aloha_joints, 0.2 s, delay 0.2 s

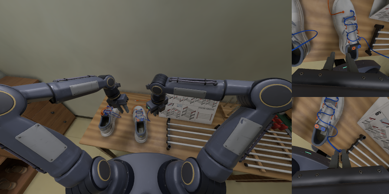R joints 15 33 66 109 -43 80 33, 354 -60 1047, 0 -1 -100, 57 -82 1, 8. L joints 23 24 40 106 -17 66 18, 391 134 1015, -15 -28 -95, -11 -95 30, 30. Torso joints 527. Base. Head 0 49. Camera 51 0 1538, 66 0 -75, 0 -100 0
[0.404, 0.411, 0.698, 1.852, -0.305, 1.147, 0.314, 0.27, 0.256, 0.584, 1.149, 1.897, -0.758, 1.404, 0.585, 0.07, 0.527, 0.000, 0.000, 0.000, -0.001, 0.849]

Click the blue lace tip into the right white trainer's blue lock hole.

[0.489, 0.359, 0.772, 1.902, -0.315, 1.119, -0.004, 0.27, 0.169, 0.573, 1.085, 1.948, -0.807, 1.290, 0.833, 0.00, 0.527, 0.000, 0.000, 0.000, 0.001, 0.849]
